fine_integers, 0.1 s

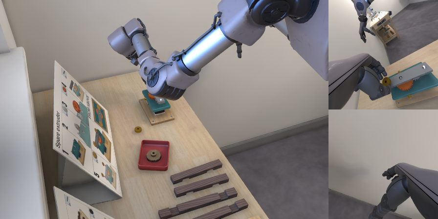R 636 -9 973, 0 0 -100, 100 0 0, 96, tips 15 -12 123, 26 105 124, 5 106 125, -16 106 122, -40 102 103. L 481 397 969, 1 -1 -100, -34 94 -1, 26, tips 17 -26 124, 22 -67 125, 5 -65 125, -12 -43 56, -28 -40 51. Base. Camera -570 559 1720, 75 -15 -65, -20 -98 0
63554,-901,97252,22215,22214,-2,9600,1503,-1206,12306,2592,10544,12443,500,10635,12532,-1610,10620,12173,-3973,10203,10318,48102,39734,96926,-5415,30890,-210,2561,1742,-2568,12386,2227,-6723,12544,500,-6535,12467,-1178,-4303,5616,-2778,-4029,5063,0,0,0

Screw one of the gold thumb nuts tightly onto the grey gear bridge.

63569,-908,97259,22215,22214,-1,9600,1499,-1201,12307,2592,10539,12445,500,10631,12533,-1610,10615,12175,-3972,10200,10320,47085,40293,98795,-6904,30580,-204,4505,1534,-1546,12442,2329,-7694,12552,500,-7822,12528,-1175,-3980,6298,-2779,-3934,5451,-9,-21,-3
